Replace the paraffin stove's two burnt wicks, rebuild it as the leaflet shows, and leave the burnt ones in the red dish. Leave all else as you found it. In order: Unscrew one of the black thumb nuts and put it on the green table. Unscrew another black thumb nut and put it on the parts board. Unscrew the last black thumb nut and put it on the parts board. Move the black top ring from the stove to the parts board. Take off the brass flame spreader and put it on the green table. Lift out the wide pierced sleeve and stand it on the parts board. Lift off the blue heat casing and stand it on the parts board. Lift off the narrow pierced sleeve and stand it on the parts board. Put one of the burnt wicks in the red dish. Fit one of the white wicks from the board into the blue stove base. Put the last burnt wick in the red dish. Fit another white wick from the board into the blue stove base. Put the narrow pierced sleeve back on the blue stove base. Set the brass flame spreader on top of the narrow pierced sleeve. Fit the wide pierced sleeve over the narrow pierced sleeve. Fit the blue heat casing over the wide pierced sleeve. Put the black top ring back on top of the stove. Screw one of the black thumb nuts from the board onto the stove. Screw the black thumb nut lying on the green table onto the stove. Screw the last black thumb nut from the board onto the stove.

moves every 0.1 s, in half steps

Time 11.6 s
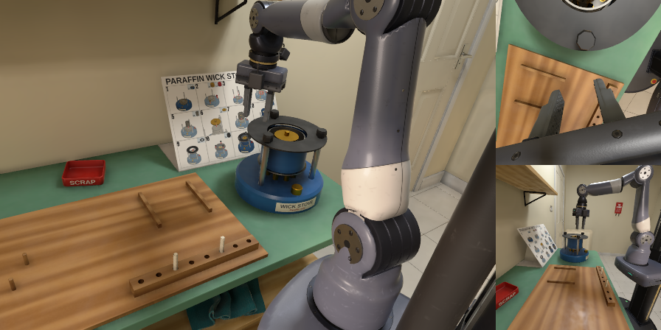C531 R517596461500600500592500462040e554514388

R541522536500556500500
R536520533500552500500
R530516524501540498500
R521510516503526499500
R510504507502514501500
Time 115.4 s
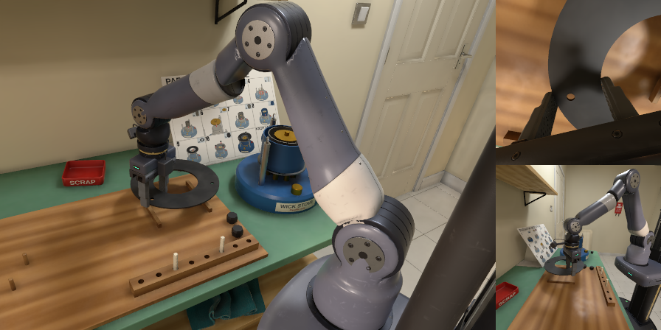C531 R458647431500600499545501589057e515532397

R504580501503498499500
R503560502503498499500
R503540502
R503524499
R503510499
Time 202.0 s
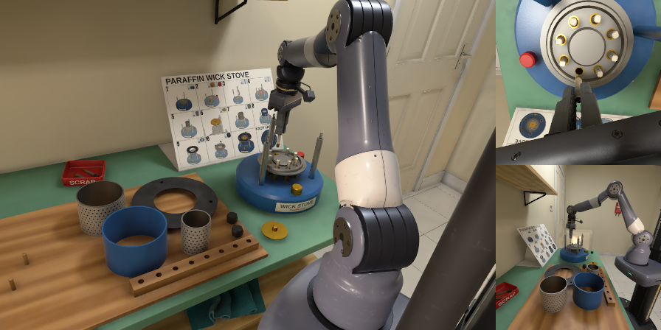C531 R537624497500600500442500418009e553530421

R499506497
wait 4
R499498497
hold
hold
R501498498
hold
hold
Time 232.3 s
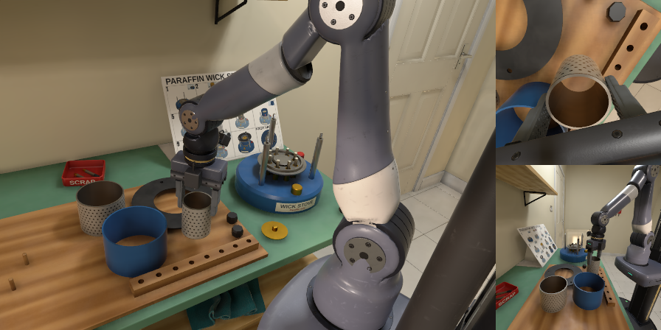C531 R486632414500600501597501477067e538516382

R512404510500496500500
R517404518500494500500
R523406527498494499500
R530412539498492499500
R536422548500492500500
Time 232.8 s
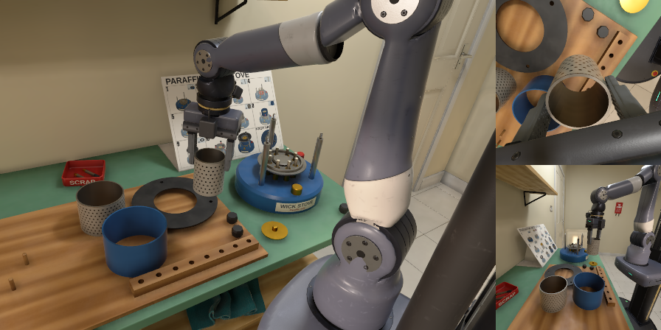C531 R492607421500600500599500483067e552512375

R544432557500490500500
R550444566501490498500
R554458574501490498500
R557470576500490500500
R561482578500490500500
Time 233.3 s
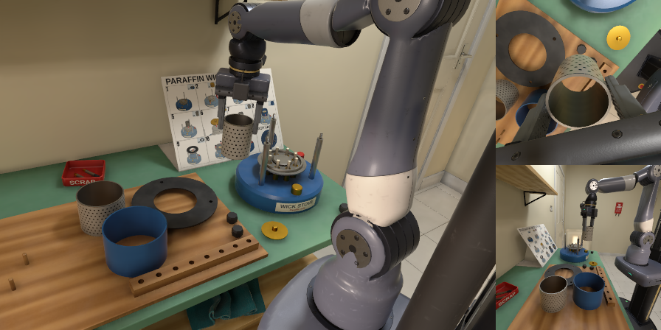C531 R506594440499600500600501492067e557511376

R563490582503490499500
R560496583503492499500
R560500583501492498500
R560502580501490498500
R561502581501490498500
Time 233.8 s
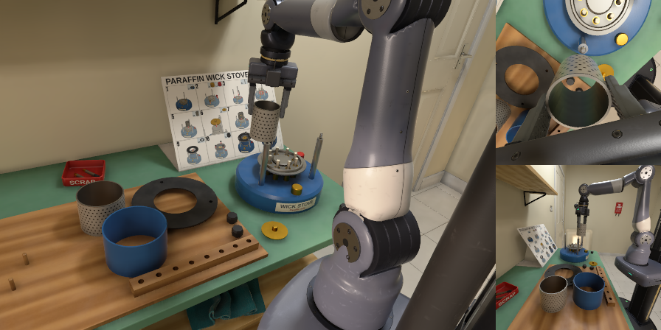C531 R523593463499600500600501502067e556513386

R561500581501490498500
R560502580501490498500
R558504579503490499500
R554504571
R541504554500498500500
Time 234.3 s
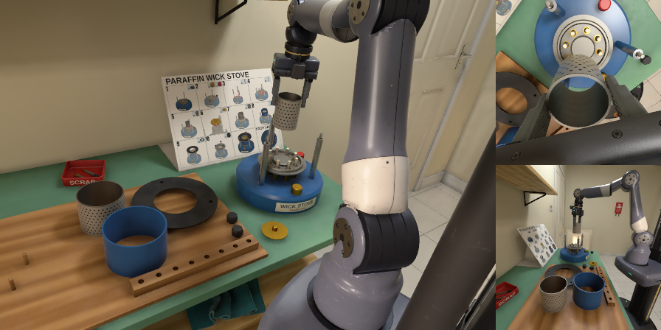C531 R539594484499600500600501509067e557518401

R527506535
R513504516
hold
hold
hold
hold
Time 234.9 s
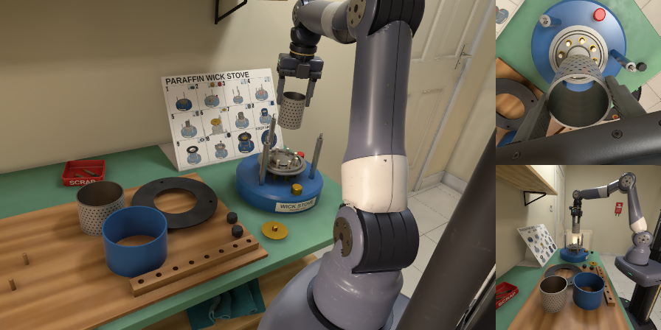C531 R541595487500600500600500509067e557520406

hold
R499500497
hold
R499498497
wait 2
R501516498
R500534500
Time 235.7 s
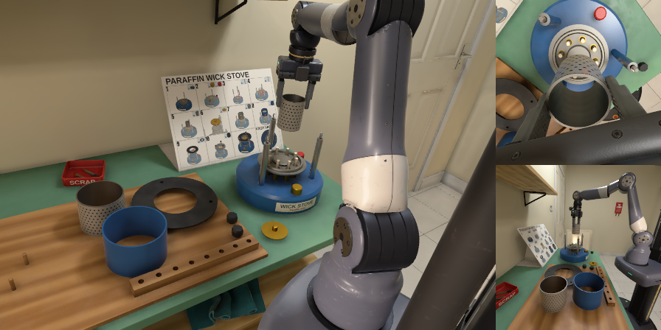C531 R541598487500600500600500509067e557520406

R500552500
R500564500
R500568500
R500564500
R501552498
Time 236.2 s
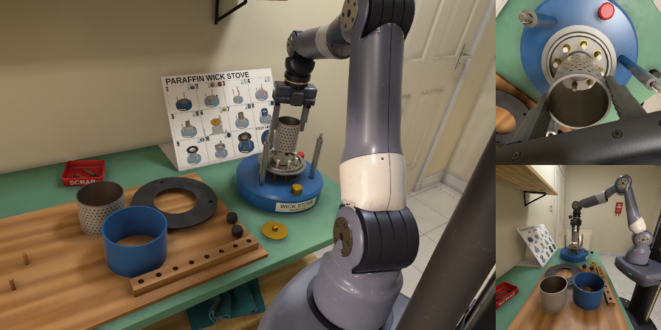C531 R541616487500600500600500509067e556522410

R501538498
R501528498
R501524498
R500520500
R500520500
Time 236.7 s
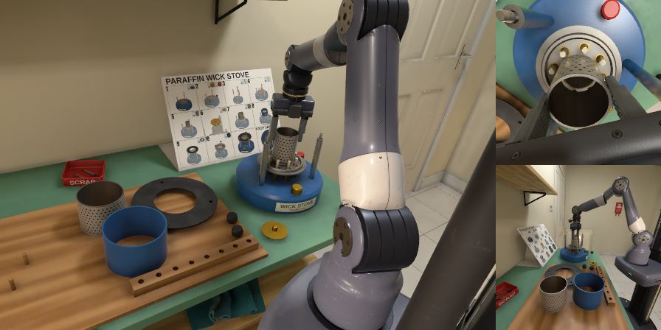C531 R541623487499600500600501509067e556524413

R501522498
R501520498
R501510498
hold
hold
R500504500500500500515
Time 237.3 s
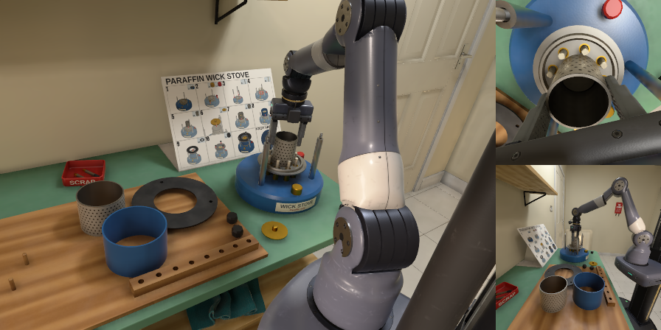C531 R541626487500600500600500509067e555525415

R500500500
R501482498
R502458497
R500440488502498501500
R498434474500496500494
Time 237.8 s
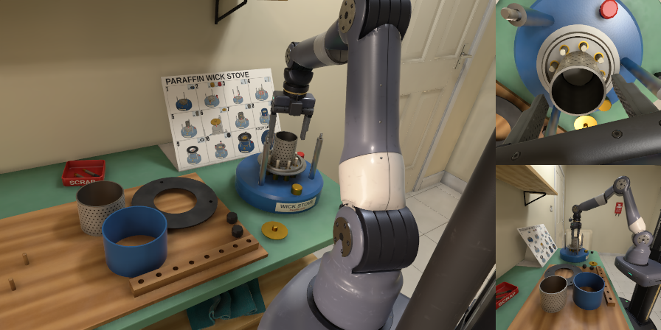C531 R541619486500600501600500510082e556523411

R494442443500492500500
R491460415500490500494
R490476402500488500500
R489488397500488500494
R491500398498490499500
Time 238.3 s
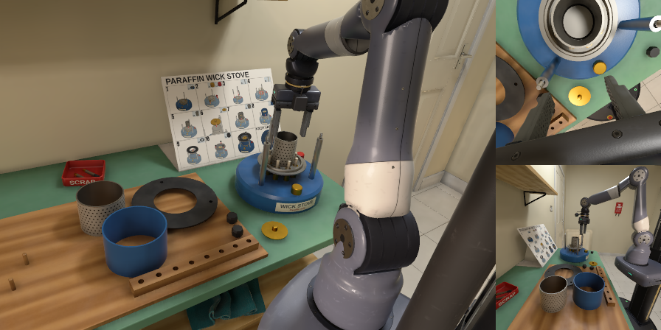C531 R538609464500600501598500519064e559514390

R490512400497490501494
R490534410499488502500
R492554418500488500494
R494574433498490499500
R494586451497490501494
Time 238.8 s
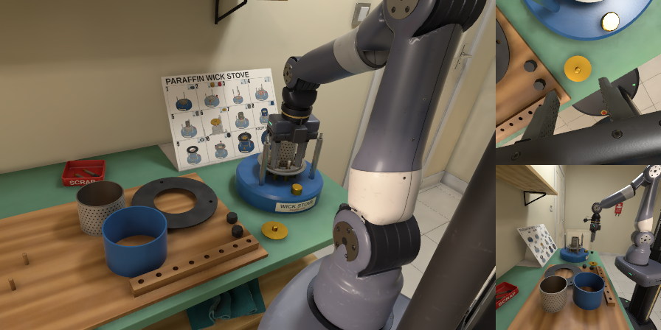C531 R536620440500600501596500529052e561511377

R496594466499492502500
R498598477500492500494
R499596487500494500500
R500592493500494500494
R501570496
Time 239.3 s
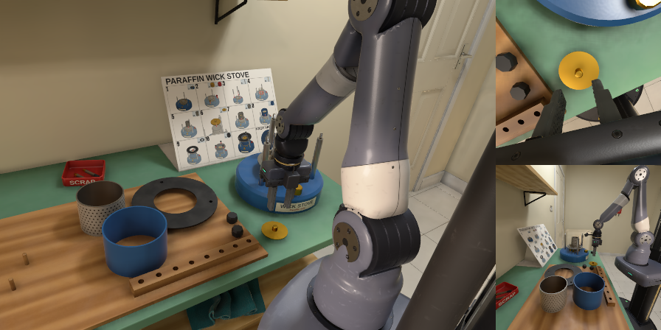C531 R535647434500600500593500536034e553516394

R499546497500498500494
R500522500502498501500
hold
hold
hold
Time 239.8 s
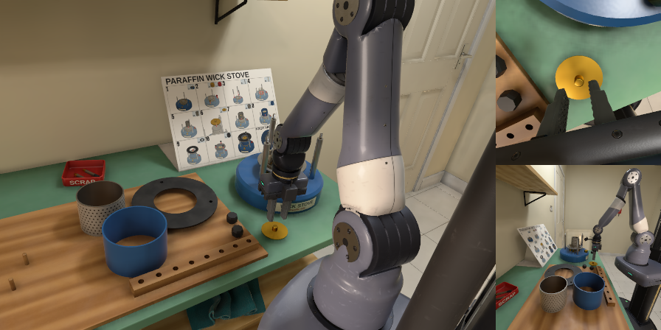C531 R535653434500600501593500537028e550518400

hold
R500500500500500500497
R500500500500500500497
R501500503
hold
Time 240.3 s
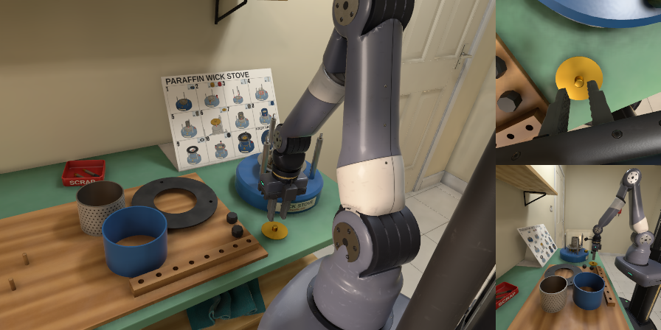C531 R535653435500600501593500537025e550518400

hold
R501500498
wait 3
R500512500
R503524499
R503530499
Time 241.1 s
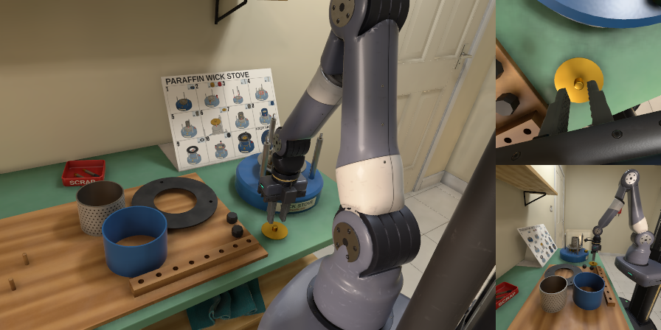C531 R535656434500600500593500537025e549520403

R503530499
R500528500
R500522500
R500512500
R501504498
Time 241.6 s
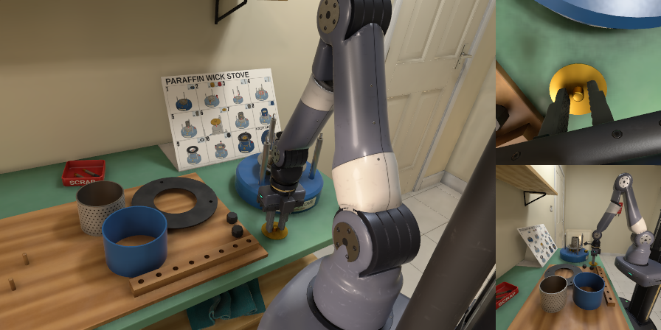C531 R536663434500600500593500537025e547524409

hold
R500500500498500499494
hold
R500498500500500500494
hold
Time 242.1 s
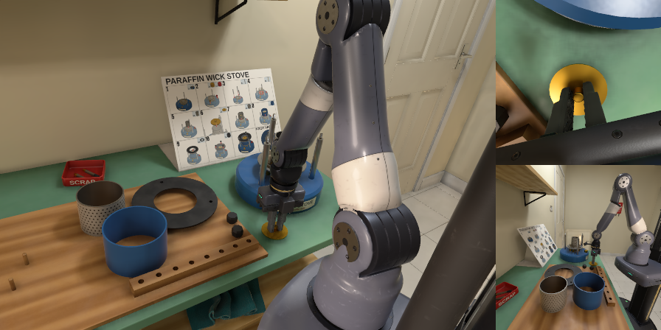C531 R536663434500600500593500537014e546524410

R501500498500500500495
hold
hold
hold
R500480500
R500456500
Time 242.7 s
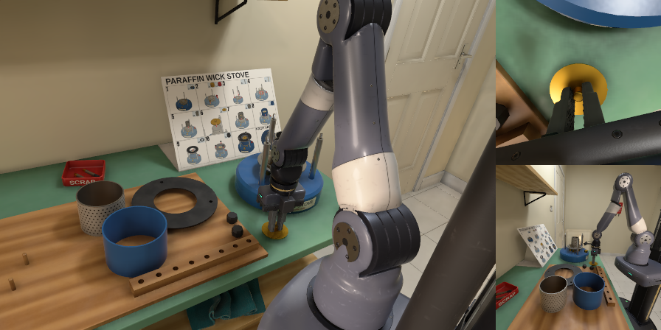C531 R535661434500600500593500537013e547523408

R501432498
R503414499500502500500
R502404501
R502396501500504500500
R501396506
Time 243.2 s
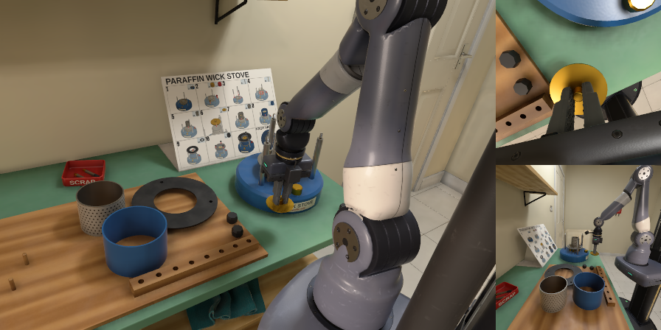C531 R536637435500600500593500536013e557513385

R501396513499504502500
R502398526
R505406539498504499500
R506418559498506499500
R508434575500506500500
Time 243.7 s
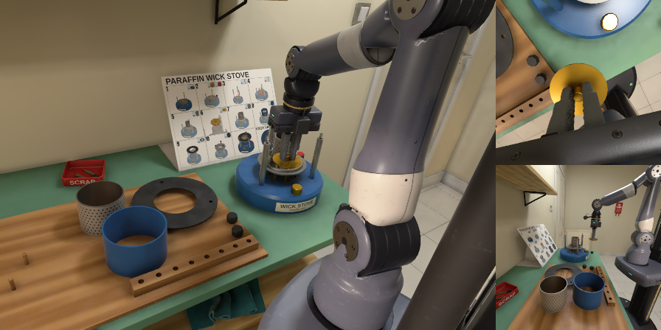C531 R536611444499600500595501532013e562511374

R510462590501506498500
R512484601501504498500
R512496606500504500500
R512502606502506501500
R509506602503506499500
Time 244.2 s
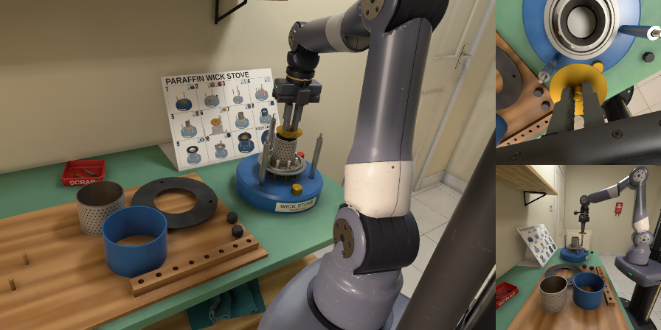C531 R539606471499600499596501527013e558515395

R510510593501506498500
R507514569
R503516543502500501500
R502510518
hold
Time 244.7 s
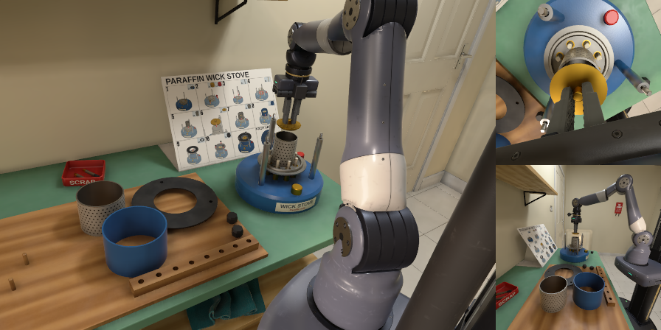C531 R541609487500600500597500525013e557522409

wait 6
R501498498
hold
hold
R499512497
R499524497
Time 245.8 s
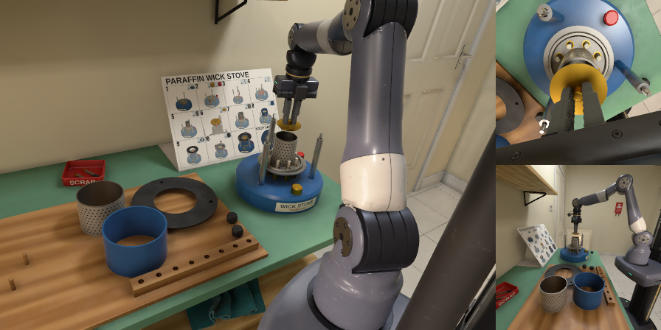C531 R541610487500600500597500525013e557522409

R500526500
R500524500
R501520498
R501516498
R501514498
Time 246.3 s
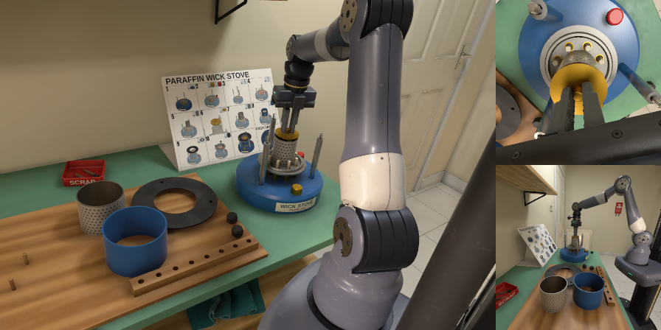C531 R541617487500600500597500525013e556523411

R500514500
R501508498
hold
hold
hold
R501502498500500500513
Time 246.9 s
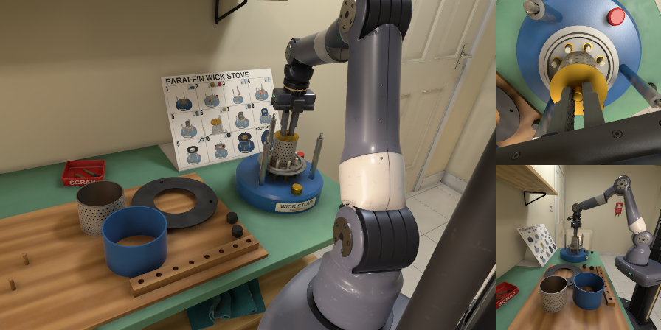C531 R541618487500600500597500525013e556523412

hold
hold
hold
R500490500
R500472500
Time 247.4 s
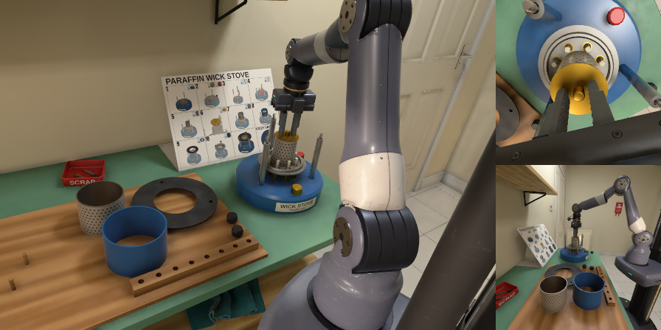C531 R541618487500600500597500525026e556523412

R490456493
R477448485500498500500
R454454475500494500540
R429468463500490500540
R415482454500484500539
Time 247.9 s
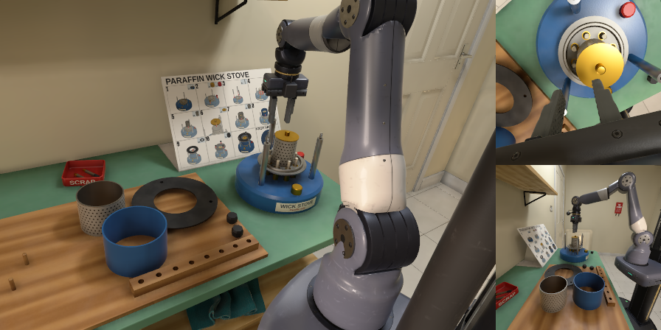C531 R531607482500600500596500529041e553520405

R412490452500478500500
R409494452500474500500
R409496452499474502500
R413496454499478502500
R411498453499480502500
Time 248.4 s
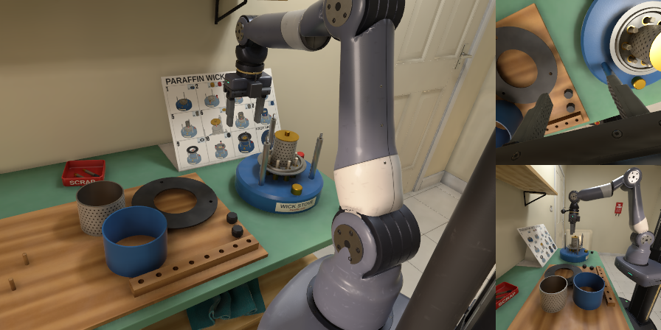C531 R506605469500600500587500549071e546519399

R409500452500480500500
R409498452500480500500
R411498453499482502500
R412500452499482502500
R412500452499482502500
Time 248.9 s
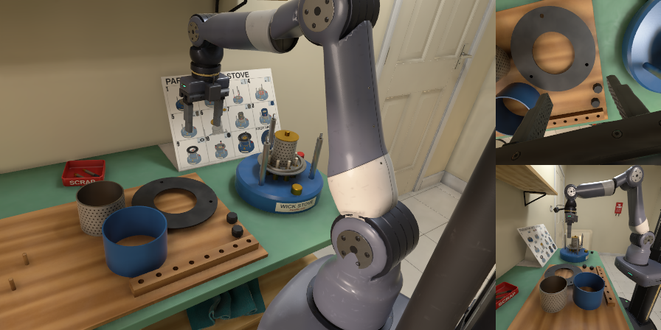C531 R481605456500600500576500564071e536521397

R411498453499482502500
R413500454500480500500
R411504453500480500500
R413510454499478502500
R414514453499476502500
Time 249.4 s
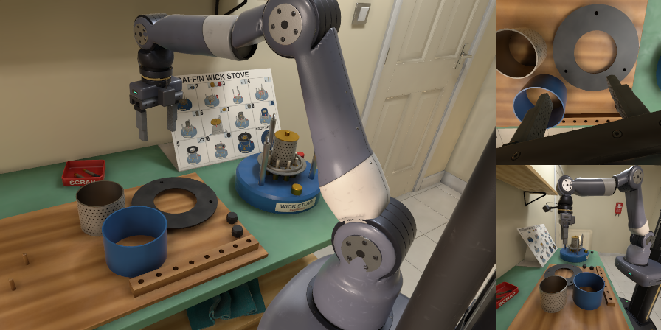C531 R456606443500600500563500578071e523527396

R415520454499476502500
R415528454500474500500
R424540459502476501500
R429554463501482503500
R442566469499488502500
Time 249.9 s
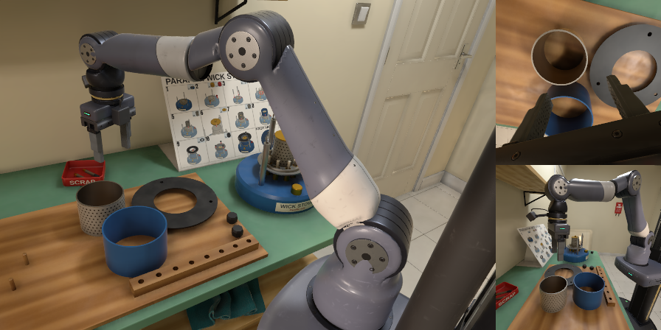C531 R433616431500600500544500590071e507537395

R459576478499490502500
R477570487499492502500
R492554494500494500500
R500532500
R502512501
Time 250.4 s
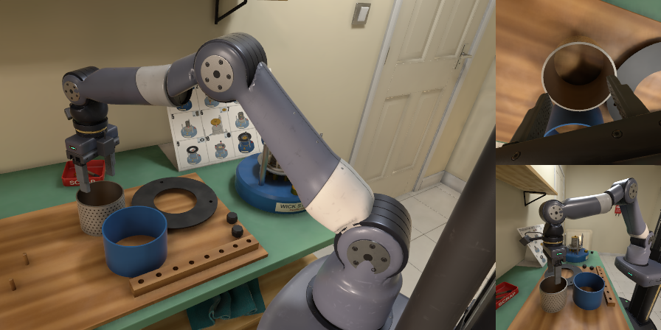C531 R426633428501600500538500592071e499546395

R504502501501500503500
R503498499
hold
hold
hold
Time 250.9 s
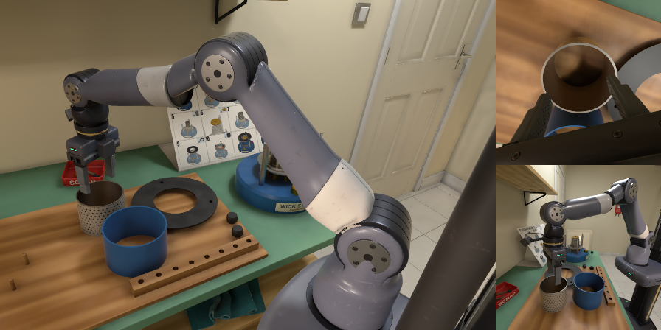C531 R426633428500600500538500592071e499545395

R505496503
hold
hold
hold
R503514499
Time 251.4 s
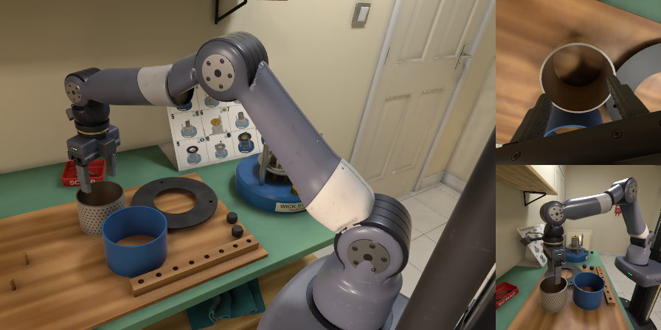C531 R427633428500600500538500592071e500545396

R501530498
R501536498
R503534499
R503530499500500500500
R503526499
